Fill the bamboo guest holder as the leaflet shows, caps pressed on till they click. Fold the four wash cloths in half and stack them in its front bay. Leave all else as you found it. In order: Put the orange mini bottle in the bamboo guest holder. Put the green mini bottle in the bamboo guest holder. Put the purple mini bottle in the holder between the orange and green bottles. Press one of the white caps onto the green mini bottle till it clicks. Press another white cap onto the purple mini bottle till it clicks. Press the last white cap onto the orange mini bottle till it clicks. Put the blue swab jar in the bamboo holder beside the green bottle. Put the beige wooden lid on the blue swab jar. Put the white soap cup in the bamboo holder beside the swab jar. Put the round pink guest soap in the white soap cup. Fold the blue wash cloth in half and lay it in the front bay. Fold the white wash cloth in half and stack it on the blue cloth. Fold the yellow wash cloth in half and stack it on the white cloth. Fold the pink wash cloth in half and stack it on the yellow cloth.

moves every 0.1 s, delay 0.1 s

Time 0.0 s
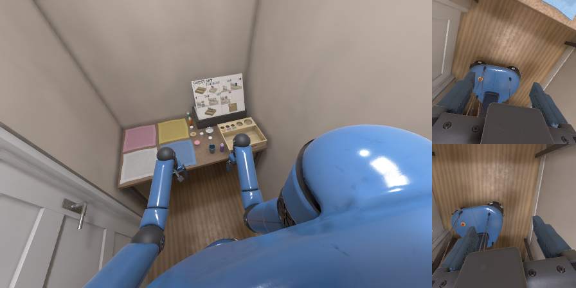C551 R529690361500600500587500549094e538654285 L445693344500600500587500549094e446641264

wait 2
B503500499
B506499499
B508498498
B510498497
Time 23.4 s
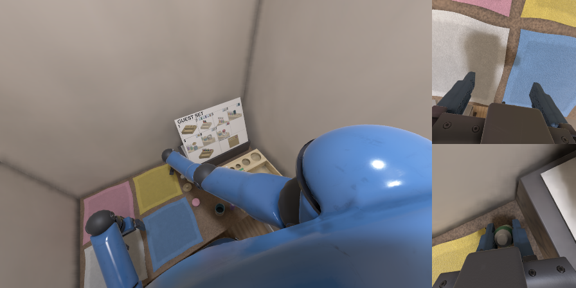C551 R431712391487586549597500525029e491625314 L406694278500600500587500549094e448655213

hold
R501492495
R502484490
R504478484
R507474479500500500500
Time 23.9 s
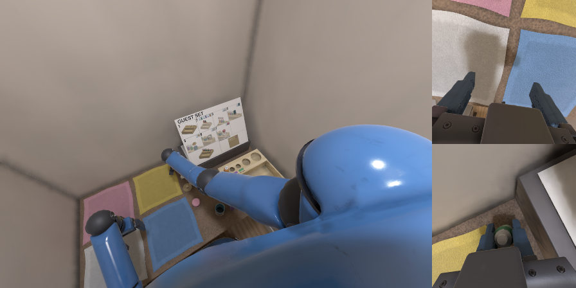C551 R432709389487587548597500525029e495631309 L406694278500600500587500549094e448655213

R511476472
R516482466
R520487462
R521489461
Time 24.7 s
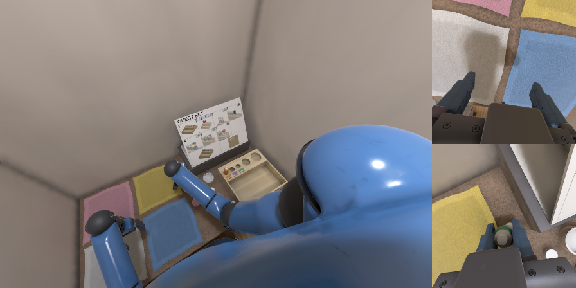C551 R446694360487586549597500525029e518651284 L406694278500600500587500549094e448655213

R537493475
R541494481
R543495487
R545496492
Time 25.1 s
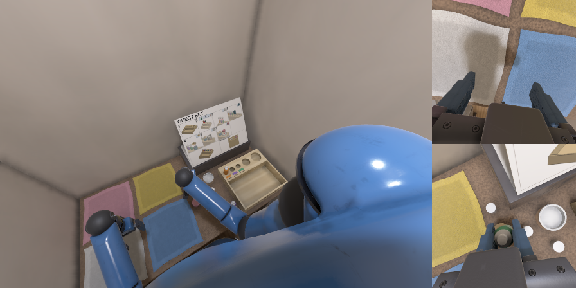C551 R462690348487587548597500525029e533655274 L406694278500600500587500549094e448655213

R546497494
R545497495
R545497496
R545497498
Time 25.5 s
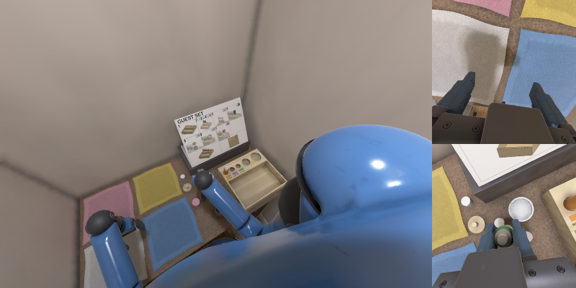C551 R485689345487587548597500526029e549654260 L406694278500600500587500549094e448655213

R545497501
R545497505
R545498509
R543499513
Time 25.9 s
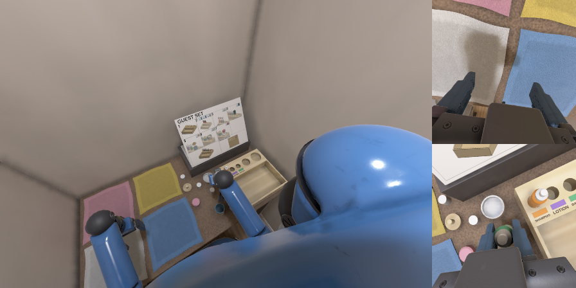C551 R505687346487587548597500526029e551652248 L405694278500600500587500549094e448655213

R542500516
R542500519
R541500521
R541500521
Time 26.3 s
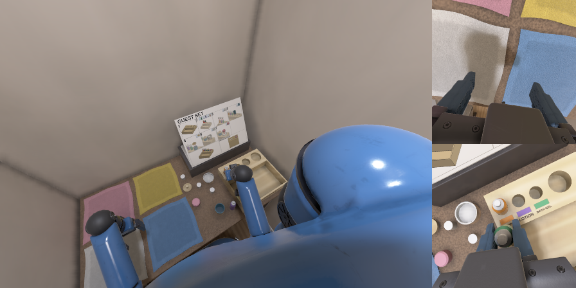C551 R524687353487586548597500526029e543653248 L406694278500600500587500549094e448655213

R535501525
R525502532
R511504535
R496505534
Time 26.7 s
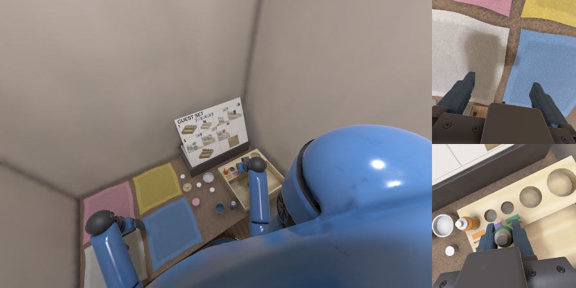C551 R536688364487586549597500525029e540654257 L406694278500600500587500549094e448655213

R490508526
R493510514
R497509504
hold
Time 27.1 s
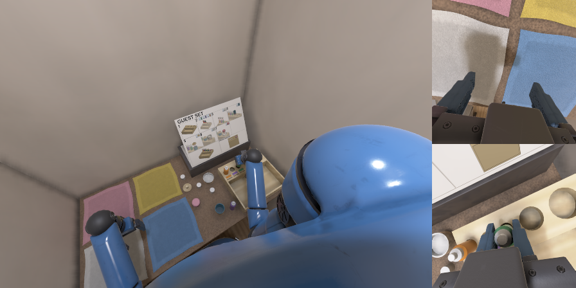C551 R534692375488587548597500525029e541655267 L406694278500600500587500549094e448655213

hold
hold
hold
R500501501
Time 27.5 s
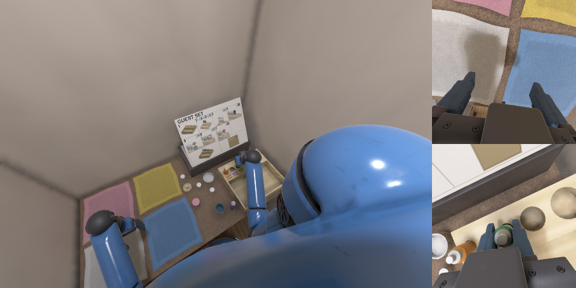C551 R534693375487587549597500525029e540655268 L406694278500600500587500549094e448655213

R500503501
R500504501
R500504500
R500504500
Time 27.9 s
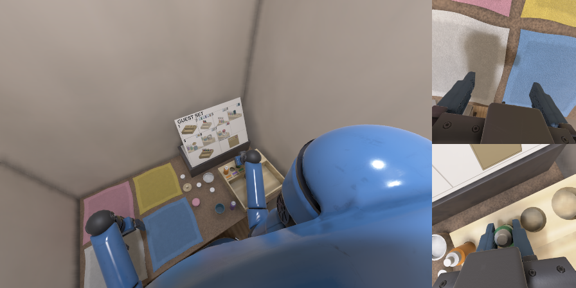C551 R534694375488587548597500525029e541655268 L406694278500600500587500549094e448655213

R500505500
R500506500
R500505500
R501505500
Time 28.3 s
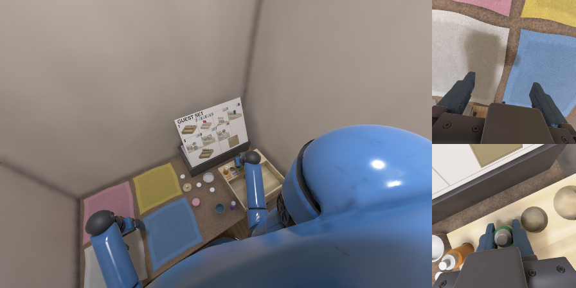C551 R534697375487587548597500525029e541655268 L406694278500600500587500549094e448655213

R501505499
R500505499
R500505500
R500505500
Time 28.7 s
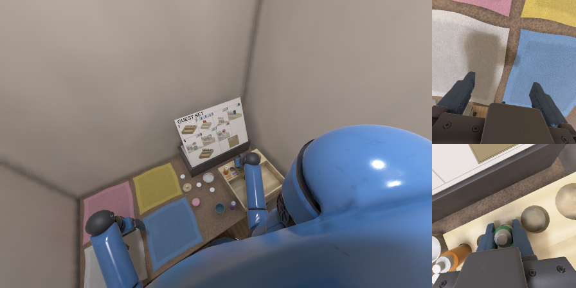C551 R534699375487587548597500525029e540655267 L406694278500600500587500549094e448655213

R500505500
R500505500
R500504499
R500500500
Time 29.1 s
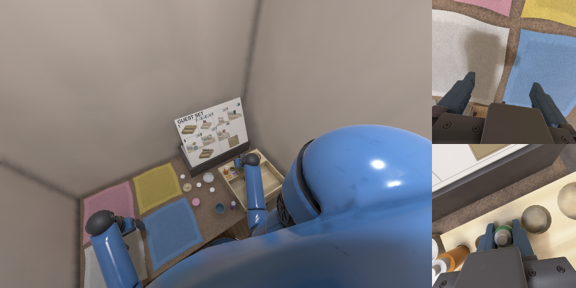C551 R534701376488586549597500525029e541655267 L406694278500600500587500549094e448655213

hold
hold
hold
hold
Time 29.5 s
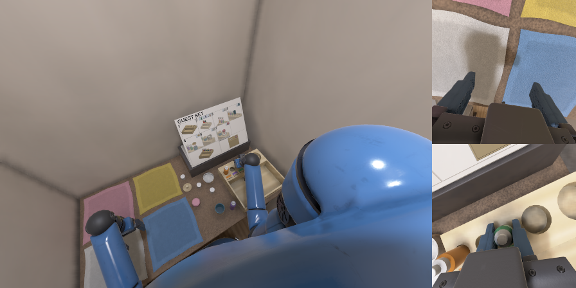C551 R534701375487587548597500525029e541655267 L406694278500600500587500549094e448655213

hold
R500500499500500500515
hold
R500500500
hold
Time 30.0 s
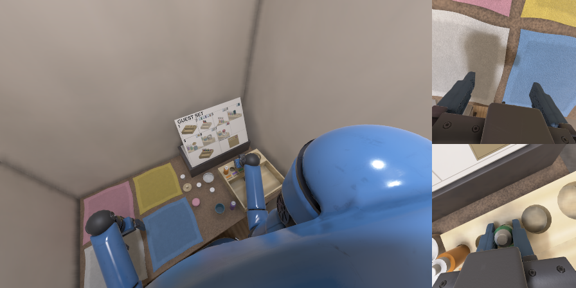C551 R534701375488587549597500525029e541655267 L406694278500600500587500549094e448655213

hold
hold
hold
hold
R501492496
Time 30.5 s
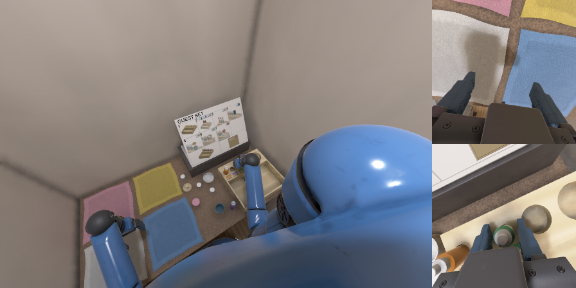C551 R534701375488587548597500525044e541655267 L406694278500600500587500549094e448655213

R502483490
R504472484
R506466479499501500500
R506472475497506500500
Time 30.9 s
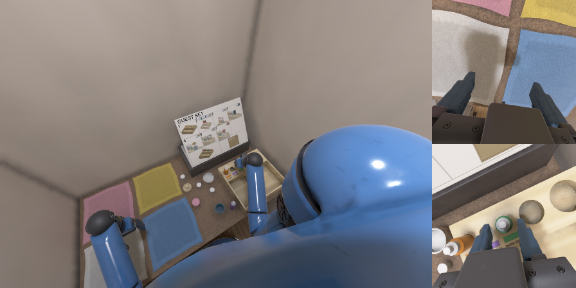C551 R536690369488587548597500525044e540655262 L406694278500600500587500549094e448655213

R505483474495511500503
R503494475494514500500
R503500477493515500504
R503503478493515500500
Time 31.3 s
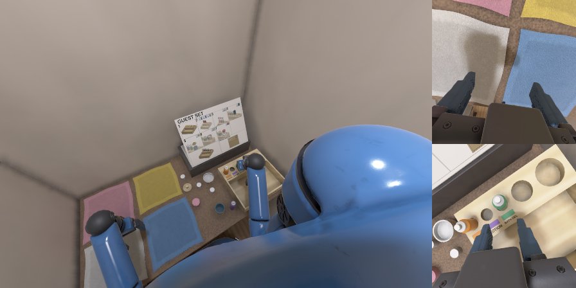C551 R538685359496590543600501508048e541654257 L406694278500600500587500549094e448655213

R502503478493515500500
R501503478493515501500
R501503478494515501500
R499503478494515501500
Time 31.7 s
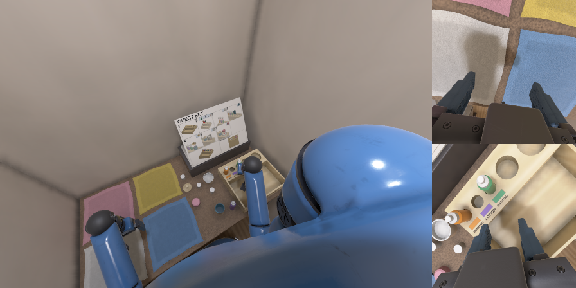C551 R539687349504594534599502484048e542654253 L406694278500600500587500549094e448655213

R496504478494515502503
R494504479494515502500
R492504480494515503504
R491505480495515504500
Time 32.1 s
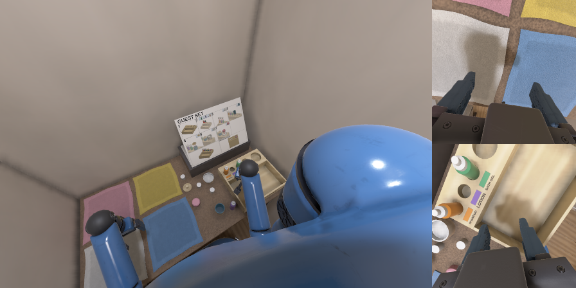C551 R537688340508597524592502461052e543653250 L406694278500600500587500549094e448655213

R490506480495515504500
R489506480495515504500
R488505480495515504500
R488505480495515504500
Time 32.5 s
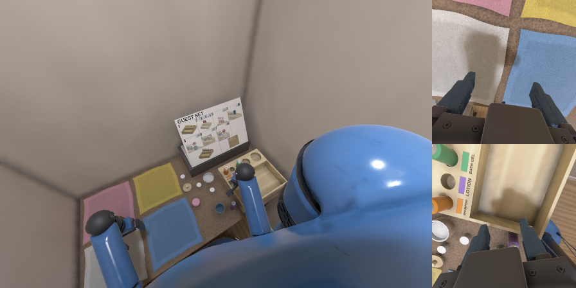C551 R531691329507599514578503438052e546652246 L406694278500600500587500549094e448655213

R489505480495515504500
R489505481495515504500
R489505481495515503503
R489505482495513503500
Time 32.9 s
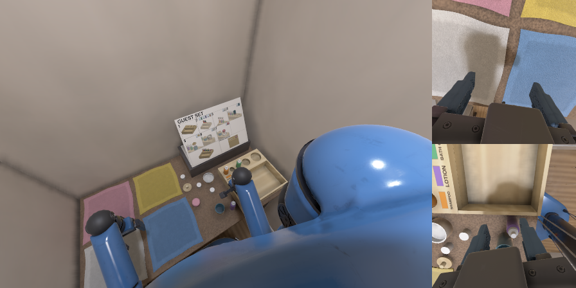C551 R527693322504600506564502423052e548651244 L406694278500600500587500549094e448655213

R491504485496511503500
R493503489497509503500
R495502492498506502503
R498501496
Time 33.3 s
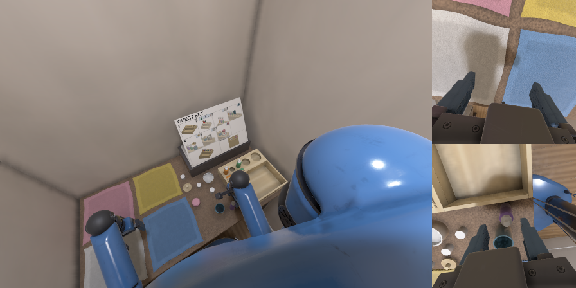C551 R523695316500600500551500414055e550651242 L406694278500600500587500549094e448655213

hold
hold
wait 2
R500513500500501500497
R500526499500501500495
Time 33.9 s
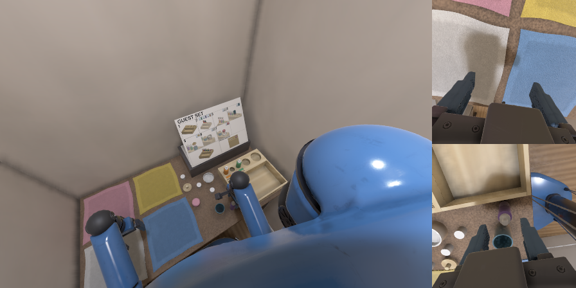C551 R523697315500600500549500413052e551650241 L406694278500600500587500549094e448655213

R500530499
R499529499
R499525499
R500518499
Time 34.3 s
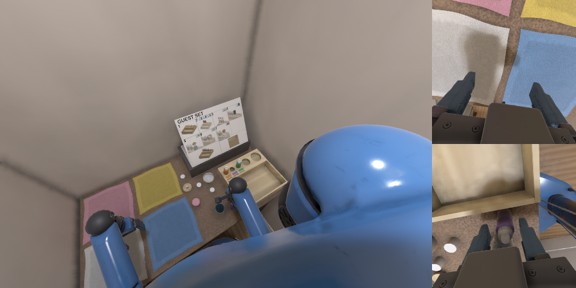C551 R522710315500600500549500413050e552650241 L406694278500600500587500549094e448655213

R500509500
hold
R500500500
hold
R500500500500500500493
hold
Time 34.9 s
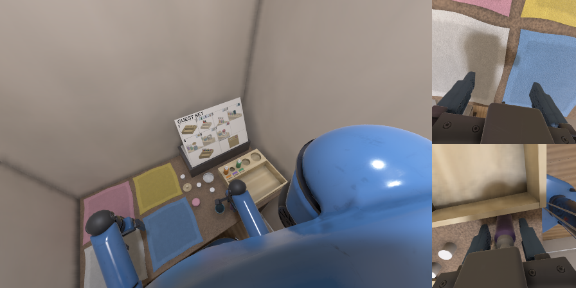C551 R522713315500600500549500413050e552650241 L406694278500600500587500549094e448655213

hold
hold
R500499500500500501493
hold
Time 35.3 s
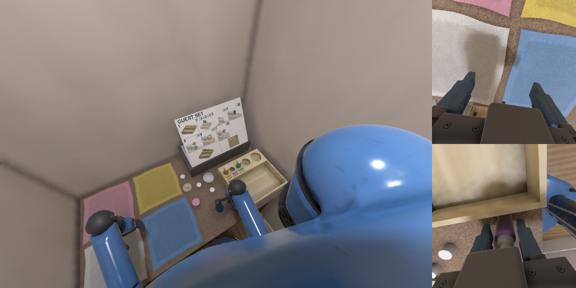C551 R522713315500600500549500413036e551650240 L406694278500600500587500549094e448655213

R500500500500500500493
hold
R500500500500500500493
hold
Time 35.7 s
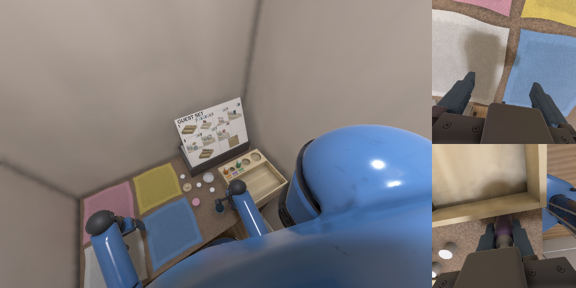C551 R522713315500600500549500413029e551650240 L406694278500600500587500549094e448655213

R501500500500500500493
R501500500500500500504
R500500500
hold
hold
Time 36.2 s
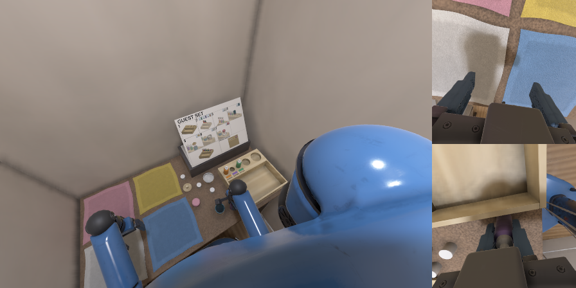C551 R523713315500600500549500413029e551650240 L406694278500600500587500549094e448655213

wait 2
R500491500
R500480500
R500468499
R501459501500500499500
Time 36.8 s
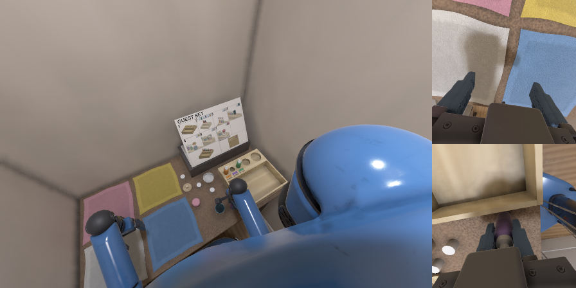C551 R523708315499600500549500413029e551650240 L406694278500600500587500549094e448655213

R505462510
R511472521
R516485532
R519495539
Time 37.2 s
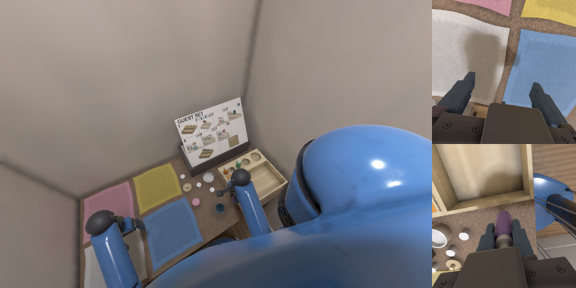C551 R526692321500600500549500413029e546653248 L406694278500600500587500549094e448655214

R520499542
R518499543
R511499544
R502499545
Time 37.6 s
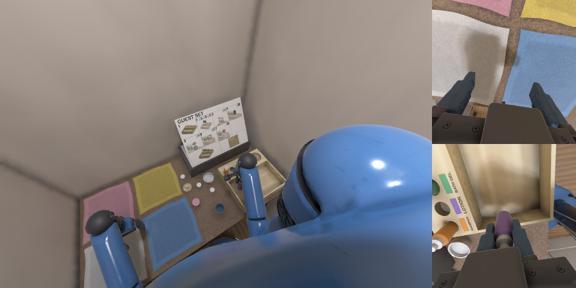C551 R533691337500600500549500413029e541655261 L406694278500600500587500549094e448655213

R492499544
R484499542
R481500537
R482500531
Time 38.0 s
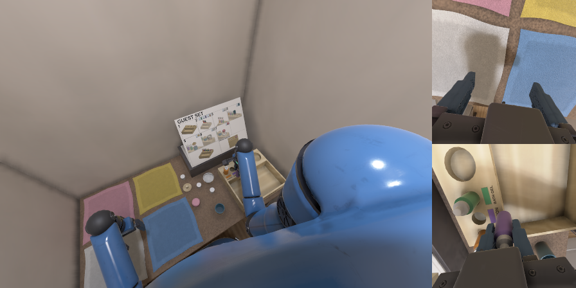C551 R530691359501600500549499413029e538654285 L406694278500600500587500549094e448655213

R487503520
R494506510
R498504504
hold
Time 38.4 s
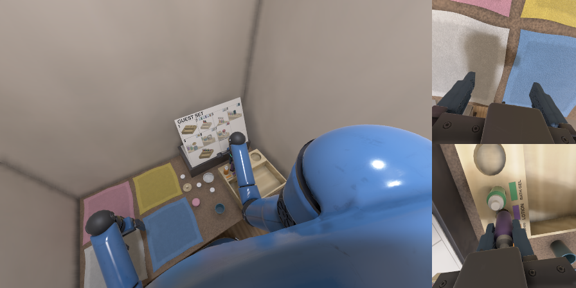C551 R525693367501600500549500413029e537652290 L406694278500600500587500549094e448655213

hold
hold
hold
R500502499
R499504499
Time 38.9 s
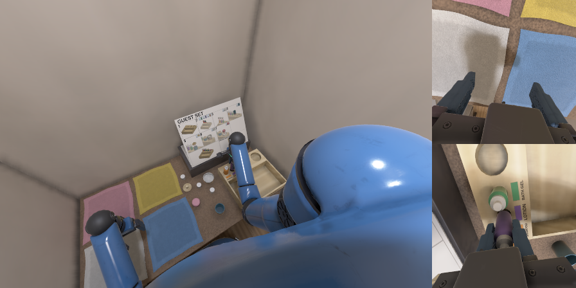C551 R525693367500600500549500413029e537652290 L406694278500600500587500549094e448655213

R499505499
R500505500
R500505500
R500505500
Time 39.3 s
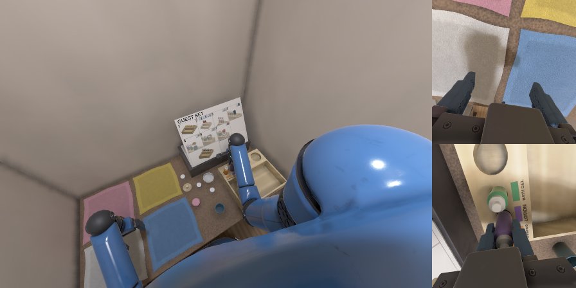C551 R525696367500600500549500413029e537653290 L406694278500600500587500549094e448655213

R500505500
R500505500
R500505500
R500505499
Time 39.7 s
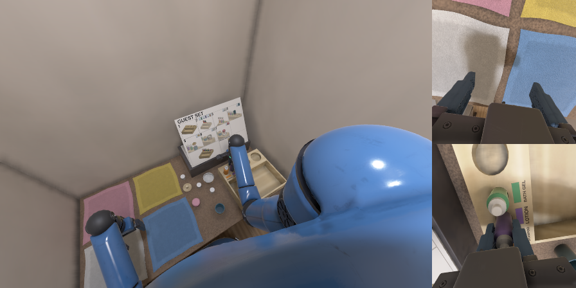C551 R525698367500600500549500413029e537653289 L406694278500600500587500549094e448655213

R500505499
R500505500
R500505500
R500505500
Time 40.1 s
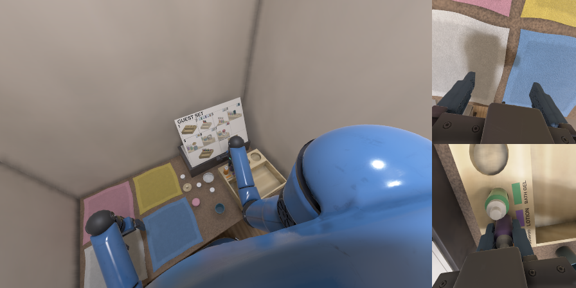C551 R525701367500600500549500413029e537653289 L406694278500600500587500549094e448655213

hold
R500500500
hold
hold
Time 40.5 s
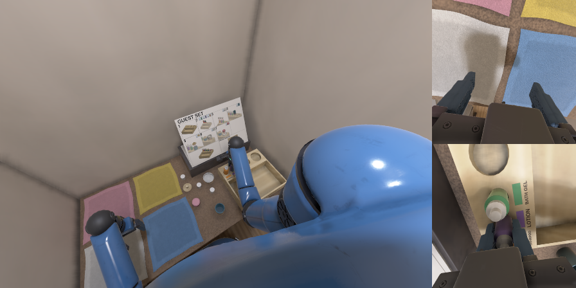C551 R525701367500600500549500413029e537653289 L406694278500600500587500549094e448655213

hold
hold
hold
R501500500500500500517
hold
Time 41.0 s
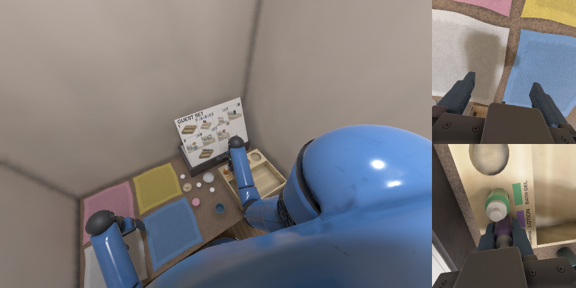C551 R525701367500600500549500413029e537653289 L406694278500600500587500549094e448655213

hold
hold
hold
hold
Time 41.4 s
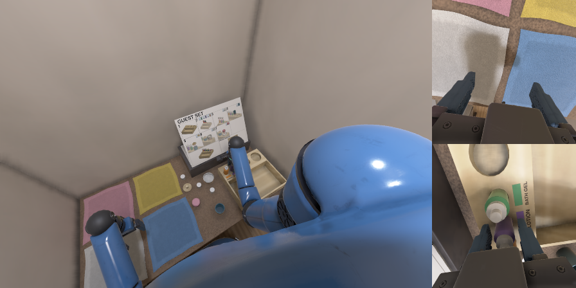C551 R525701367500600500549500413046e537653289 L406694278500600500587500549094e448655213

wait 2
R500497499 L500497500
R500490499e500491500 L500491500e500491500
R500483500e500482500 L500484500e500482500
R500480501e500478501 L500480500e500478499
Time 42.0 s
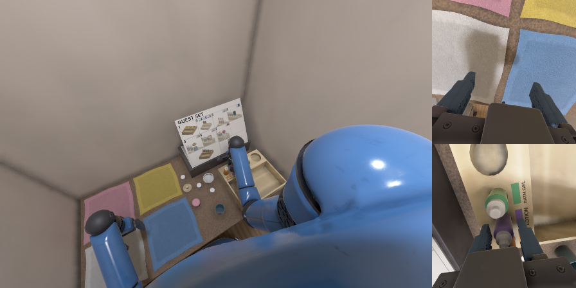C551 R525701367500600500549500413046e537653289 L406693278500600500587500549094e448655213

R500483500e500482500 L500483499e500482499
R500490500e500489500 L500490499e500489500
hold
hold
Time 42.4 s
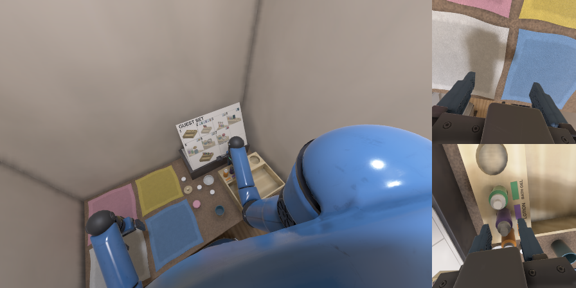C551 R525701367500600500549500413046e537653289 L405694278500600500587500549094e448655213

hold
hold
R500499499
R500495499
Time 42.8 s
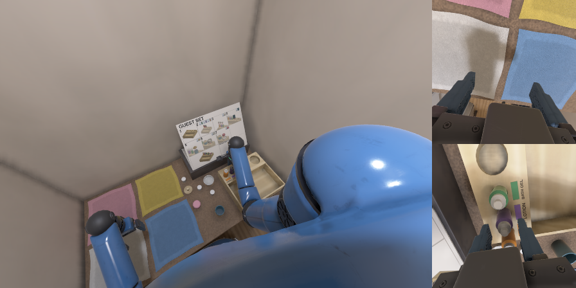C551 R525701367500600500549500413046e537653289 L405694278500600500587500549094e448655213

R500487500
R495482496
R487482487
R479487479
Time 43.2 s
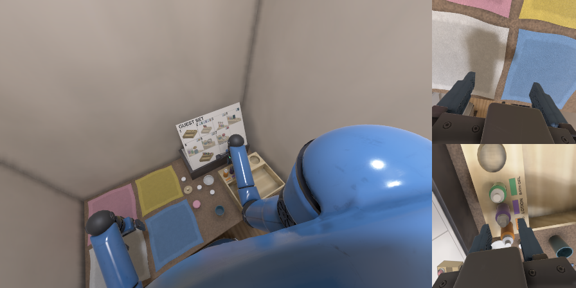C551 R523695365500600500549500413046e537653289 L405694278500600500587500549094e448655213

R474495473 L500499500
R471501470
R471506471
R472512473499499501500
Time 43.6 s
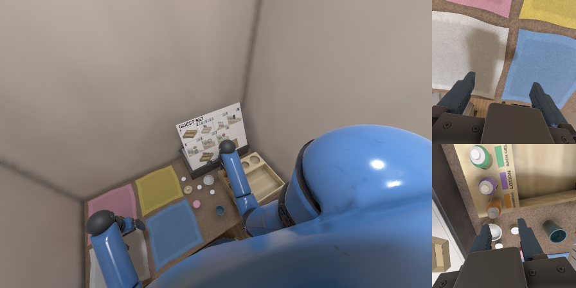C551 R511694354501600500549500413046e537654281 L406694278500600500587500549094e448655213

R474520476
R478527480
R481533484
R484534487
